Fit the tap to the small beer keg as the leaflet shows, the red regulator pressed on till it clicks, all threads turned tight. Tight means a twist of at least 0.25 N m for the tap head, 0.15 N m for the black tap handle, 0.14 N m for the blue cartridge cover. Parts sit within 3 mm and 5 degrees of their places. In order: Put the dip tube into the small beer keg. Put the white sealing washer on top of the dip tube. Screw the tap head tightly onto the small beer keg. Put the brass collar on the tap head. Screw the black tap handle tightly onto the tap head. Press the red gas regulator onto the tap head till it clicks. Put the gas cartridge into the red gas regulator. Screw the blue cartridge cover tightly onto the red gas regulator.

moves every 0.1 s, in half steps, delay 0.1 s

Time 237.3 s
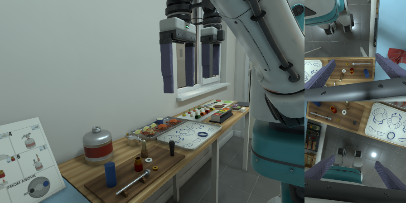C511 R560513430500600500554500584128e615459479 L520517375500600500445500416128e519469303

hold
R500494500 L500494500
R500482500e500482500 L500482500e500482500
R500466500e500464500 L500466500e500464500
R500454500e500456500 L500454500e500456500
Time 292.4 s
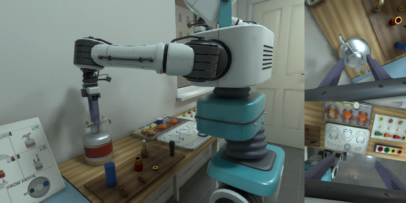C511 R578492529500600500565500576128e644460518 L428561453500600500552500415071e456489383

L547434478500490500500
L574460466498484499500
L587488459498482499500
L590512458499482497500
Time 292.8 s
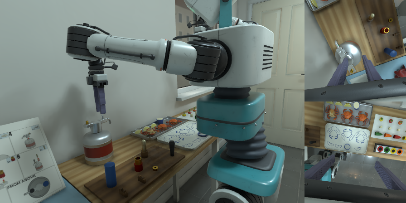C511 R578492529500600500565500576128e644460518 L441549447499600500559501419045e456482375

L590530458499482497500e500500452
L588540458499482497500e500504459
L587546459499482497500e500508463
L584550460499480497500
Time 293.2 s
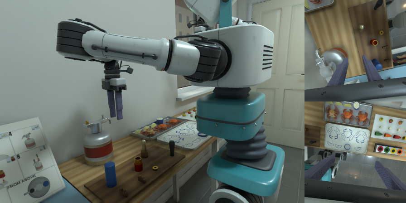C511 R578492529500600500565500576128e644460518 L460555438499600500570500428045e456482364

L582550461500480500500
L581550463500482500500
L582552464499482497500
L580554464499482497500
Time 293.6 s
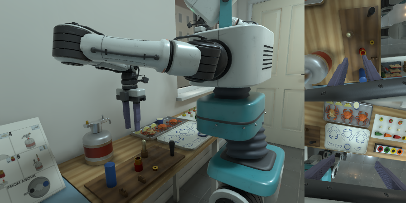C511 R578492529500600500565500576128e644460518 L478567429499600500579501439045e455485359

L572562465499482497500
L565570470501482498500e496528516
L550574475500482500500
L537572484500486500500
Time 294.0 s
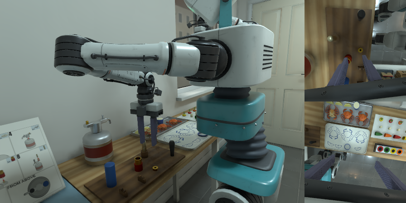C511 R578492529500600500565500576128e644460518 L494581422500600500587500451045e455491361

L522566489501490498500
L513556493501494498500
L504542497
L500528500
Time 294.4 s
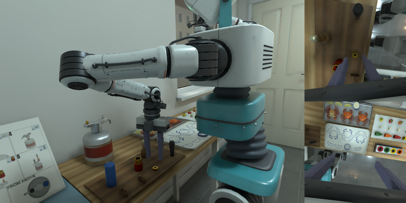C511 R578492529500600500565500576128e644460518 L498595420500600500590500457045e454500365

L500514500
hold
hold
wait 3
L499500502
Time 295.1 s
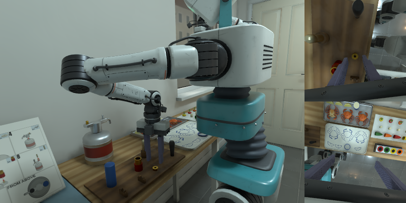C511 R578492529500600500565500576128e644460518 L498598420500600500590500457045e454502365

hold
hold
hold
L500516500
L500530500
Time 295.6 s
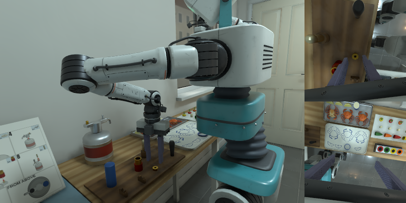C511 R578492529500600500565500576128e644460518 L498598420500600500590500457045e454502366

L500534500e502516513
L500532500e502514513
L500526500e503512511
L500520500
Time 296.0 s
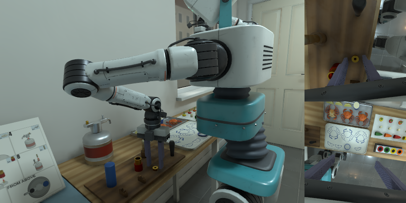C511 R578493529500600500565500576128e644460518 L498605420500600500590500457045e454506368

L500510500500500500500
hold
L500500500
L500500500500500500460
L500500500500500500460
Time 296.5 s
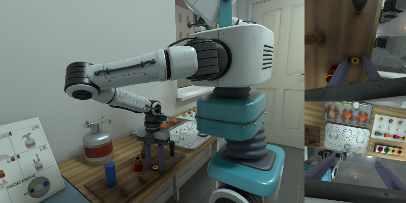C511 R578492529500600500565500576128e644460518 L498607420500600500590500457045e454507368

L500500500500500500460
hold
hold
L500500500500500500474
hold
